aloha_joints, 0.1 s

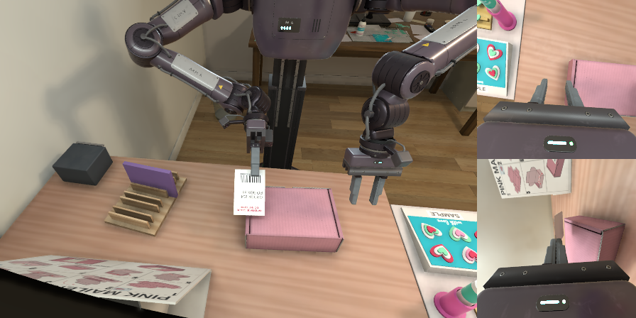R joints 70 45 -120 120 52 -67 -30, 529 -101 1009, 91 6 -41, -41 -3 -91, 0. L joints 102 35 -114 96 -63 -11 -25, 572 158 991, 34 2 -94, 7 -100 0, 36. Torso joints 805. Base. Camera 970 -85 1498, -70 -9 -71, -11 99 -2
[1.775, 0.604, -1.989, 1.684, -1.104, -0.185, -0.440, 0.33, 1.220, 0.777, -2.090, 2.099, 0.900, -1.162, -0.525, 0.00, 0.805, 0.000, 0.000, 0.000]

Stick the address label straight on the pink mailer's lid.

[1.766, 0.537, -1.975, 1.599, -1.123, -0.140, -0.450, 0.33, 1.202, 0.588, -2.064, 1.987, 0.926, -1.258, -0.529, 0.00, 0.805, 0.000, 0.000, 0.000]
